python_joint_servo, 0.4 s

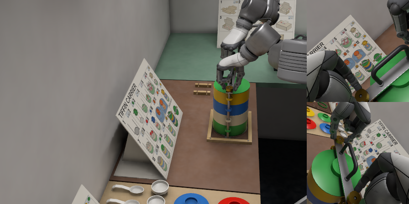R joints 103 66 -102 133 63 -39 57, 553 -77 242, 1 0 -100, 68 74 1, 14, tips 15 29 135, 16 70 136, 7 47 80, -11 44 71. L joints 99 61 -96 136 54 -68 97, 564 87 242, 0 0 -100, -98 18 0, 12, tips 15 -30 135, 16 -68 136, 7 -47 80, -10 -44 71. Torso joints 700. Base. Camera 539 1319 950, 21 -82 -53, -98 -20 -7
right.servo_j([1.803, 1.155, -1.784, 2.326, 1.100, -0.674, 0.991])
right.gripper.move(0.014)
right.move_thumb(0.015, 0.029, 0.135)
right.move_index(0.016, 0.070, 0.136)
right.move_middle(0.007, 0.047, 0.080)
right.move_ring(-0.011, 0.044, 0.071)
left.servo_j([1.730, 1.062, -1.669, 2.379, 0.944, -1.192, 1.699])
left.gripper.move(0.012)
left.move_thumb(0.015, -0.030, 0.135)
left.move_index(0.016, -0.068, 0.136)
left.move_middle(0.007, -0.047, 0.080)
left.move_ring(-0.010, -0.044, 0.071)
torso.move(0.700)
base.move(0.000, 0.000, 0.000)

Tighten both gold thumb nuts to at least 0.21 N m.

right.servo_j([1.769, 1.126, -1.748, 2.367, 0.962, -0.863, 1.316])
right.gripper.move(0.000)
right.move_thumb(0.021, 0.072, 0.115)
right.move_index(0.024, 0.030, 0.116)
right.move_middle(0.007, 0.048, 0.075)
right.move_ring(-0.011, 0.044, 0.066)
left.servo_j([1.732, 1.076, -1.686, 2.375, 0.934, -1.136, 1.643])
left.gripper.move(0.000)
left.move_thumb(0.020, -0.073, 0.115)
left.move_index(0.025, -0.027, 0.114)
left.move_middle(0.007, -0.047, 0.074)
left.move_ring(-0.010, -0.044, 0.065)
torso.move(0.701)
